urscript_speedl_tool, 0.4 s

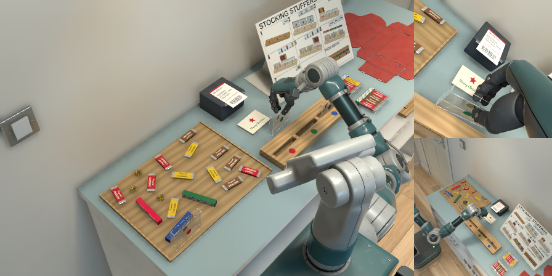R 215 1012 1077, -1 100 -1, -75 0 66, 9, tips 15 34 124, 24 57 126, 7 58 125, -10 43 56, -22 41 51. Base. Camera 1149, -1 73 69, 100 2 0

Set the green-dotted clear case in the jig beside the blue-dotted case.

speedl(in_tool([-0.178, -0.118, 0.024, -0.01, 0.00, 0.07]), a=5)
rq_move(255)
set_thumb([0.000, 0.000, 0.000])
set_index([0.000, 0.000, 0.000])
set_middle([0.000, 0.000, 0.000])
set_ring([0.000, 0.000, 0.000])
set_little([0.000, 0.000, 0.000])
set_base([0.000, 0.000, 0.000])
